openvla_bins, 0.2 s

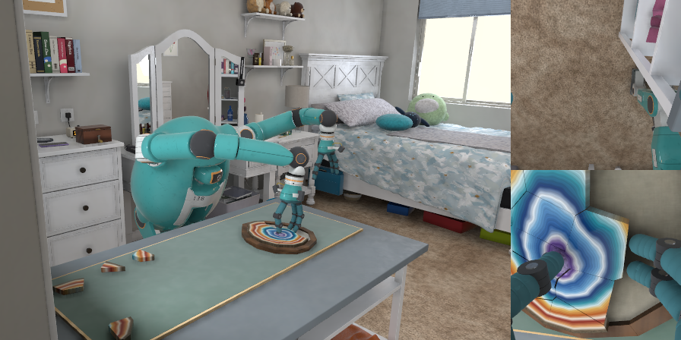R 100 190 1415, -15 98 10, 68 3 73, 49, tips 0 -34 145, 12 33 147, -12 32 147. L 296 14 1847, -2 97 25, -70 16 -70, 126, tips 0 75 145, 12 -74 147, -12 -74 147. Base. Camera 575, 2 -97 -25

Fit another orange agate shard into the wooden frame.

128 123 127 128 128 128 100 128 128 128 128 128 128 128 128 128 128 128 128 128 128 128 255 128 128 128 128 128 128 128 128 128 128 128 128
